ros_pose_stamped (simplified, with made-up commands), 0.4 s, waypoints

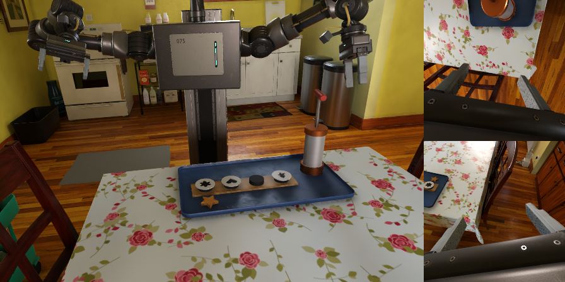R 498 -362 318, 79 21 -58, 46 -83 32, 110. L 481 510 260, 32 8 -94, -95 0 -32, 90. Base. Camera 1356 174 458, -91 -10 -40, -9 100 -4
right_pose: {position: {x: 0.4983, y: -0.3622, z: 0.3176}, orientation: {x: 0.839, y: 0.293, z: 0.457, w: 0.033}}
right_gripper: {position: 0.1100}
left_pose: {position: {x: 0.4807, y: 0.5099, z: 0.2603}, orientation: {x: -0.700, y: 0.694, z: -0.084, w: 0.144}}
left_gripper: {position: 0.0904}
base: {forward: 0.0000, left: 0.0000, turn_left: 0.000}

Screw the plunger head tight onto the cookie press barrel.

right_pose: {position: {x: 0.4988, y: -0.3627, z: 0.3169}, orientation: {x: 0.839, y: 0.293, z: 0.457, w: 0.033}}
left_pose: {position: {x: 0.4769, y: 0.5139, z: 0.2631}, orientation: {x: -0.700, y: 0.693, z: -0.085, w: 0.151}}
